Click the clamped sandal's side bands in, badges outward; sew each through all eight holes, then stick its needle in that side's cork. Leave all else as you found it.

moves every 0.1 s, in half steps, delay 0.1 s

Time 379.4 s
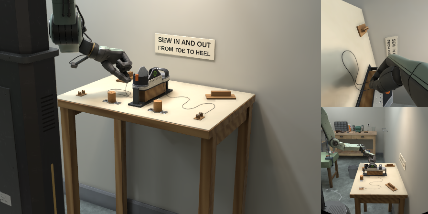C519 R468626706564571470554486583000t520549649i522563651m508553582r486550573e428561615

hold
R498502499
hold
R496504500
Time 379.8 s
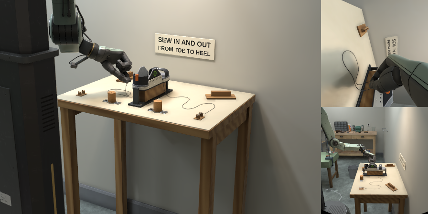C519 R468627706564571470554486583000t520549649i522563651m508553582r486550573e428561615

R496504500
R497504501
R498504499
hold
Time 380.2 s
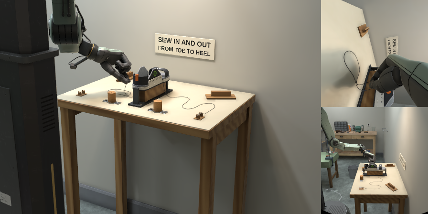C519 R468627706564571470554486583000t520549649i522563651m508553582r486550573e428560615

hold
hold
hold
hold
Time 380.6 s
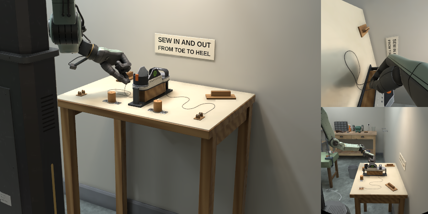C519 R467628706564571470554486583000t520549649i522563651m508553582r486550573e428560615

R499502502
R498504504
hold
hold
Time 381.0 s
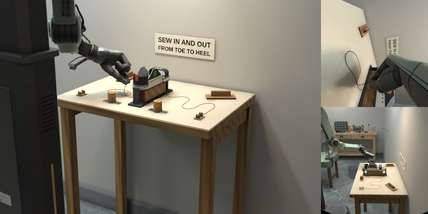C519 R467628707564571470554487583000t520549649i522563651m508553582r486550573e428560616

hold
Rt500504499i500496499
Rt500499499i500500499m500499503r500499503
Rt500494500i499506500m500499506r500499506
Rt500493500i499509500m500500507r500499506
Rt500495499i499512500
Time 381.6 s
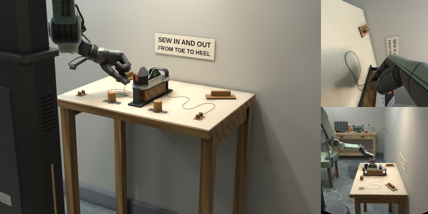C519 R467628707564571470554487583000t520545649i522562650m508552585r486549576e428560616

Ri499508499
Rt500499500i500502500
Ri500499500
hold
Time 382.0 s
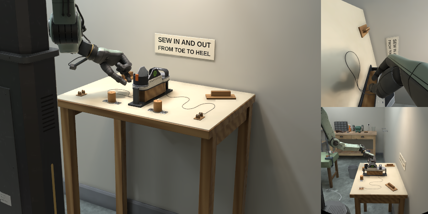C519 R467628707564571470554486583003t519541648i521573650m508553590r486549579e428560616

hold
hold
hold
R497484501504500505500
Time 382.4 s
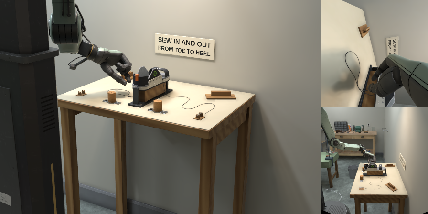C519 R467628707564571470554487583002t520541649i521571650m508553590r486549579e428560616

R495466502509498512500
R505458496512498520500
R517456489515498527500
R524456486519498528500
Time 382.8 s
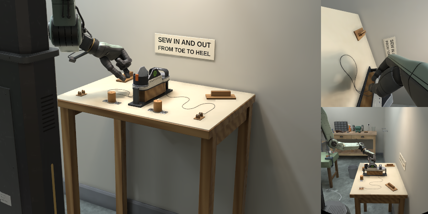C519 R467623707557578475555487583002t520541649i521571650m508553590r486549580e429562610

R526456487520496529500t500501500
R528458486519496531500i500499500
R530460482519498531500
R537464479520498529500
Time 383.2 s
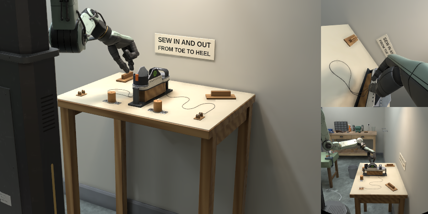C519 R471613704537592488555488582001t520541649i521571650m508553590r486549580e432564598

R543470476519496528500
R545474472519496528500
R544478474518498526500
R528486483511500517500
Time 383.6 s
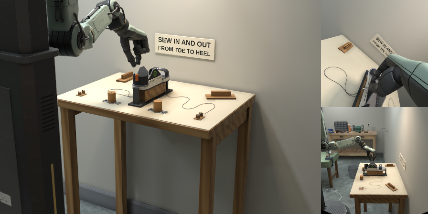C519 R478607701518598501556489582001t520542649i521570650m508553590r486549580e432564590

R510496494
hold
hold
hold
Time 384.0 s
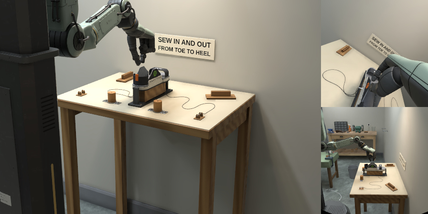C519 R483605698507599508557490582001t520542649i521570650m508553590r486549580e432564588

hold
hold
R516504491501498503500
R530514482502496505500
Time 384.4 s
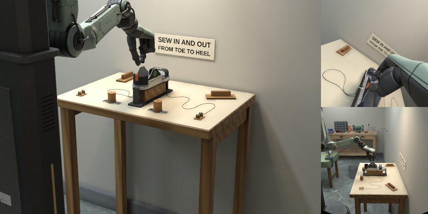C519 R483605698507599508557490582001t520542649i521570650m508553590r486549580e432564588

R525530484
R509542491
R501546498
R497542501
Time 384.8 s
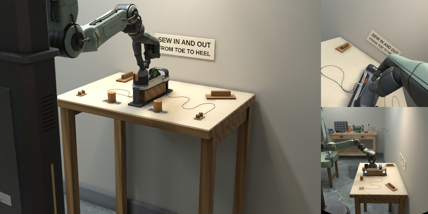C519 R487611695504600508555491583001t520542649i521570650m508553590r486549580e431564587

R496532503
R496524503
R497516501
R500508500
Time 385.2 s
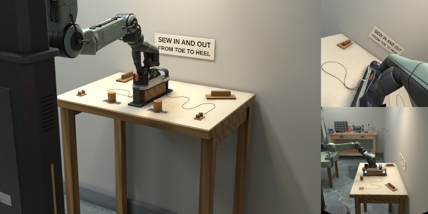C519 R487619696504600508556491583001t520542649i521570650m508553590r486549580e431564587

hold
hold
R500500500
Rt500501500
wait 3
R500502500t500500499
hold
hold
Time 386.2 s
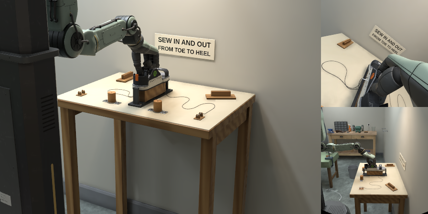C519 R487620696505600508555490583000t519542649i521570650m508553590r486549580e431564587

hold
Rt500500501
hold
hold
Rt500499500
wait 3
R500502500
